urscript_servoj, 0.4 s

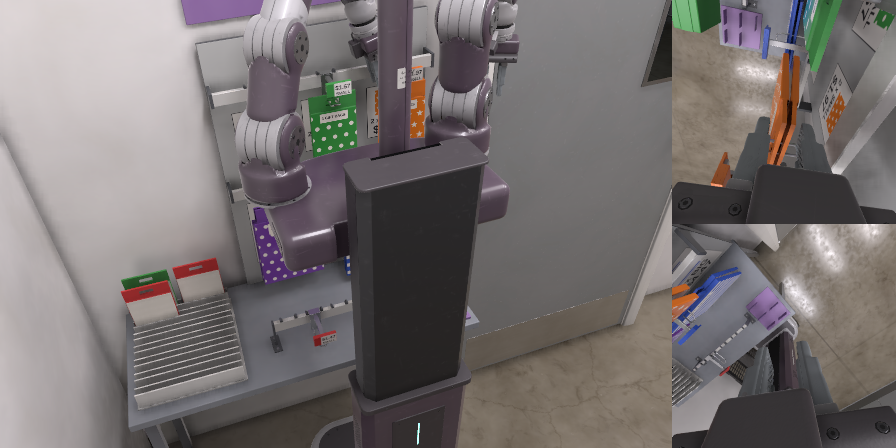R joints 45 -2 10 129 0 42 -15, 245 -376 621, 0 -1 -100, -50 -87 0, 26. L joints -41 22 11 89 14 49 123, 380 -147 638, 0 -24 -97, 100 0 0, 28. Torso joints 988. Base. Camera -819 320 1184, 76 -21 -61, -31 -95 -6
servoj([0.7885, -0.0364, 0.1759, 2.2598, -0.0047, 0.7350, -0.2632]) # right
rq_move(186) # right
servoj([-0.7213, 0.3877, 0.1923, 1.5589, 0.2456, 0.8485, 2.1440]) # left
rq_move(178) # left
set_torso([0.988])
set_base([0.000, 0.000, 0.0000])

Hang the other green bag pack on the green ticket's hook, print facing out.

servoj([0.7898, -0.0369, 0.1759, 2.2603, -0.0047, 0.7342, -0.2644]) # right
servoj([-0.7743, 0.1601, 0.2501, 1.8105, 0.2530, 0.7620, 2.1753]) # left
